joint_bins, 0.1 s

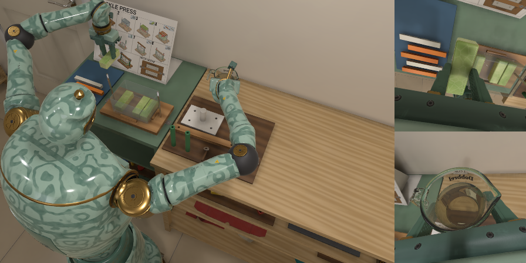R joints 121 43 -110 92 -115 39 26, 699 -176 205, 73 36 -58, 44 -90 0, 85. L joints 136 45 -114 85 -105 117 6, 540 298 230, -1 1 -100, 16 -99 -1, 35. Torso joints 259. Base. Camera -149 -571 1123, 51 31 -81, 55 -84 2

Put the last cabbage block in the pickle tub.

128 128 128 128 128 128 128 173 125 123 135 137 130 125 144 57 128 128 128 128
